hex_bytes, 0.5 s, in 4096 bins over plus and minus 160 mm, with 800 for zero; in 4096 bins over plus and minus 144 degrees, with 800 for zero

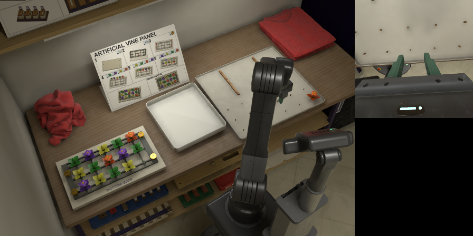R 369 1427 1175, -1 100 0, 89 1 45, 44. Base. Camera 1520, -4 79 61, 100 5 0

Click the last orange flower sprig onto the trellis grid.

7B4DF8853800800800996800800800
